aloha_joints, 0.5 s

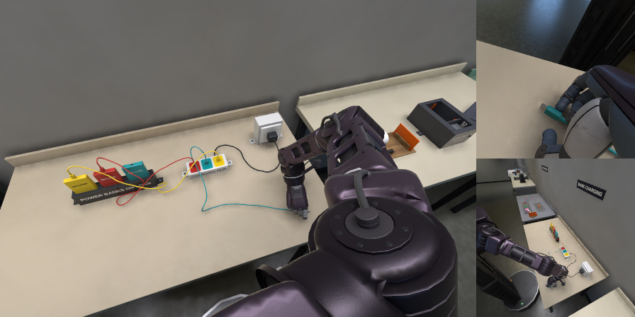R joints 54 58 -120 61 118 -68 -142, 230 -424 3, -20 -23 -95, -75 66 0, 13, tips 14 22 90, 14 58 92, 5 37 62, -8 34 55, -18 33 50. Torso joints 805. Base. Head -38 53. Camera 109 -49 718, 48 -37 -80, -62 -79 0
[0.949, 1.005, -2.087, 1.069, 2.068, -1.185, -2.478, 0.16, 0.014, 0.022, 0.090, 0.014, 0.058, 0.092, 0.005, 0.037, 0.062, -0.008, 0.034, 0.055, -0.018, 0.033, 0.050, 0.805, 0.000, 0.000, 0.000, -0.665, 0.921]

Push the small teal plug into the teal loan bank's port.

[0.964, 1.009, -2.137, 1.102, 2.102, -1.147, -2.452, 0.16, 0.014, 0.021, 0.091, 0.014, 0.058, 0.092, 0.005, 0.037, 0.062, -0.009, 0.034, 0.055, -0.018, 0.033, 0.049, 0.803, 0.000, 0.000, 0.000, -0.666, 0.921]
